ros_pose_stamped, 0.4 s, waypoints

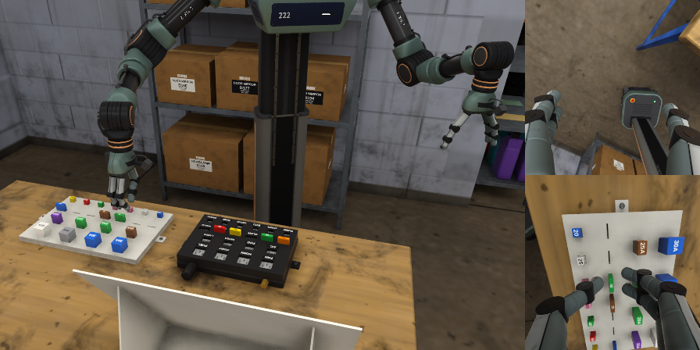R 396 -576 71, 7 -4 -100, 87 -48 8, 23, tips 0 -20 145, 12 19 147, -12 20 147. L 510 352 204, 0 0 -100, 0 -100 0, 126, tips 0 75 145, 12 -74 147, -12 -74 147. Base. Camera 1396 -466 678, -85 22 -48, 24 97 1
right_pose: {position: {x: 0.3961, y: -0.5759, z: 0.0710}, orientation: {x: 0.861, y: 0.507, z: 0.022, w: 0.036}}
right_gripper: {position: 0.0226}
right_thumb: {thumb_x: 0.0000, thumb_y: -0.0200, thumb_z: 0.1451}
right_index: {index_x: 0.0115, index_y: 0.0195, index_z: 0.1466}
right_middle: {middle_x: -0.0115, middle_y: 0.0198, middle_z: 0.1467}
left_pose: {position: {x: 0.5103, y: 0.3515, z: 0.2045}, orientation: {x: 1.000, y: 0.000, z: -0.001, w: 0.000}}
left_gripper: {position: 0.1261}
left_thumb: {thumb_x: 0.0000, thumb_y: 0.0752, thumb_z: 0.1454}
left_index: {index_x: 0.0115, index_y: -0.0741, index_z: 0.1465}
left_middle: {middle_x: -0.0115, middle_y: -0.0741, middle_z: 0.1465}
base: {forward: 0.0000, left: 0.0000, turn_left: 0.000}

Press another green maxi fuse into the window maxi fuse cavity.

right_pose: {position: {x: 0.3818, y: -0.6020, z: 0.0472}, orientation: {x: 0.861, y: 0.506, z: 0.022, w: 0.036}}
right_gripper: {position: 0.0223}
right_thumb: {thumb_x: 0.0000, thumb_y: -0.0198, thumb_z: 0.1450}
right_index: {index_x: 0.0115, index_y: 0.0196, index_z: 0.1466}
right_middle: {middle_x: -0.0115, middle_y: 0.0199, middle_z: 0.1467}
left_pose: {position: {x: 0.5111, y: 0.3518, z: 0.2038}, orientation: {x: 1.000, y: 0.000, z: -0.001, w: 0.000}}
base: {forward: -0.0001, left: -0.0001, turn_left: 0.000}
